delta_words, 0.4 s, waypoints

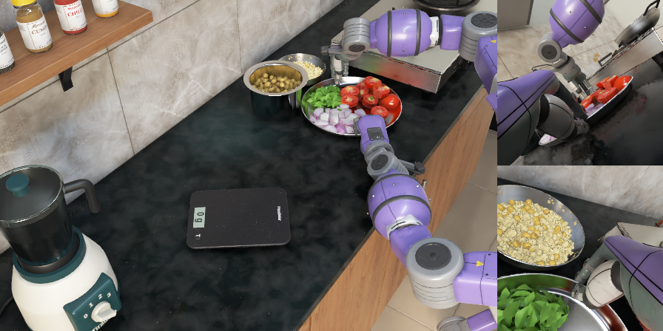R 215 854 1311, 0 100 -1, -10 1 100, 0, tips 15 42 123, 20 53 126, 4 54 125, -12 55 122. L 260 851 1052, -6 71 70, 5 70 -71, 0, tips 15 -43 124, 22 -53 126, 4 -54 124, -13 -55 122. Camera 874, -3 67 74, 100 5 0

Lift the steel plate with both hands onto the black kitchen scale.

R right 6 up 28 near 10 tipaway 1t506533480i499475487m500488493r501494497 L right 6 up 30 near 10 tipaway 0t505464479i498523488m500509495r501506498
